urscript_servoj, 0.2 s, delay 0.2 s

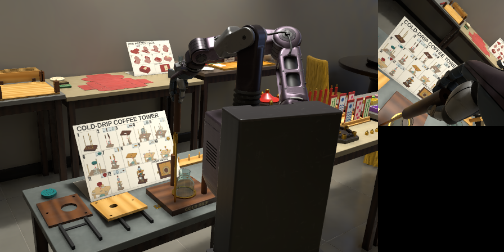R joints 137 20 -110 106 97 -63 71, 466 38 425, 0 0 -100, 96 26 0, 16, tips 13 24 105, 20 54 105, 5 53 105, -8 34 51, -17 32 46. Torso joints 631. Base. Camera -759 437 777, 89 -32 -33, -33 -94 3
servoj([2.3838, 0.3491, -1.9167, 1.8491, 1.6876, -1.0983, 1.2306])
rq_move(203)
set_thumb([0.013, 0.024, 0.105])
set_index([0.020, 0.054, 0.105])
set_middle([0.005, 0.053, 0.105])
set_ring([-0.008, 0.034, 0.051])
set_little([-0.017, 0.032, 0.046])
set_torso([0.631])
set_base([0.000, 0.000, 0.0000])

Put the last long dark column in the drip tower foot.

servoj([2.3724, 0.3483, -1.9255, 1.8661, 1.6645, -1.0869, 1.2531])
rq_move(249)
set_thumb([0.014, 0.035, 0.102])
set_index([0.019, 0.048, 0.104])
set_middle([0.005, 0.049, 0.103])
set_little([-0.016, 0.032, 0.046])
